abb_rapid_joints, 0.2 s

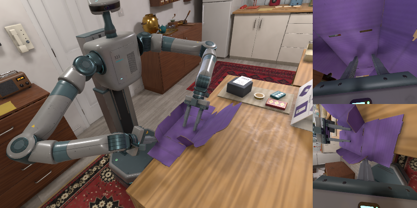R joints 35 67 -56 121 104 -49 34, 445 -179 830, 3 77 -64, -2 -64 -77, 0. L joints 76 34 -95 107 87 -48 159, 550 5 819, 0 -58 -81, 100 -1 0, 54. Torso joints 667. Base. Camera 897 -593 1488, -56 59 -58, 78 61 -13
T_ROB_R: MoveAbsJ [35.0,66.9,-55.9,121.2,104.5,-48.5,34.1], vmax, fine, tool0;
T_ROB_R: g_MoveTo 0.0;
T_ROB_L: MoveAbsJ [76.2,34.4,-95.2,107.3,86.9,-47.9,158.8], vmax, fine, tool0;
T_ROB_L: g_MoveTo 54.3;
Set_torso [667.5];
Set_base [0.0,0.0,0.0];

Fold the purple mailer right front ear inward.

T_ROB_R: MoveAbsJ [39.6,62.1,-55.7,117.9,103.4,-52.3,37.7], vmax, fine, tool0;
T_ROB_L: MoveAbsJ [75.5,34.0,-95.9,106.9,86.0,-47.7,158.9], vmax, fine, tool0;
T_ROB_L: g_MoveTo 56.1;
Set_torso [666.6];
Set_base [0.0,0.1,0.0];
